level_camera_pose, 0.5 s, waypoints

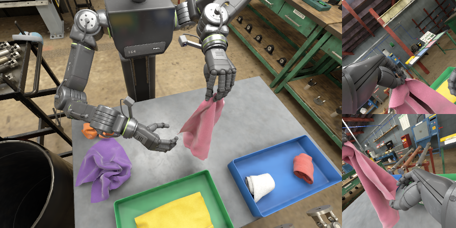R 37 484 247, 79 42 44, 49 -1 -87, 40, tips 13 13 104, 17 66 105, 3 66 105, -11 66 102, -23 68 92. L 128 321 269, 4 83 -56, -6 56 83, 0, tips 11 -33 105, 21 -38 104, 1 -41 106, -11 -38 102, -23 -40 92. Base. Camera 1563, 7 83 55, 100 -8 0
R509621312579542544549499413040t500500500i500500500m500500500r500500500l500500500 L532580317504583444494556583000t500500500i500500500m500500500r500500500l500500500 B500500500

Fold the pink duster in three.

R519625317579542544548500413040 L532580317504583444494556583001t504482492i495507497m502506496 B499500500
